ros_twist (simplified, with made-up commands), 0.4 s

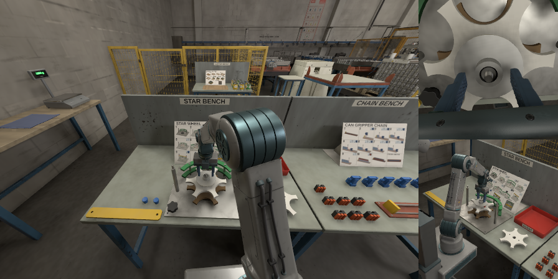R 507 128 147, 0 1 -100, -9 -100 -1, 58. Base. Camera 12 144 688, 83 -6 -56, -7 -100 0

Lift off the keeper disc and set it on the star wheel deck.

twist: {linear: {x: -0.001, y: -0.001, z: -0.034}, angular: {x: 0.00, y: -0.01, z: -0.01}}
gripper: {position: 0.058}
cmd_vel: {linear: {x: 0.000, y: 0.000}, angular: {z: 0.000}}
